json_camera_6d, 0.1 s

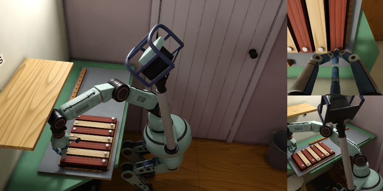R -412 296 1411, -6 75 66, -56 52 -65, 0, tips 0 -5 147, 6 4 146, -5 4 147. Base. Camera 1262, 6 -76 -65
{"arm": {"position": [-0.412, 0.296, 1.411], "rotation": [0.829, 0.404, -0.386, -0.556, 0.522, -0.647], "gripper": 0.000, "thumb": [0.000, -0.005, 0.147], "index": [0.006, 0.004, 0.146], "middle": [-0.005, 0.004, 0.147]}, "base": [0.000, 0.000, 0.000]}

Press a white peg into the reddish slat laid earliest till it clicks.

{"arm": {"position": [-0.414, 0.313, 1.418], "rotation": [0.829, 0.404, -0.387, -0.556, 0.520, -0.649], "gripper": 0.008, "thumb": [0.000, 0.010, 0.139], "index": [-0.011, -0.006, 0.135], "middle": [0.012, -0.007, 0.135]}, "base": [0.000, 0.000, 0.000]}
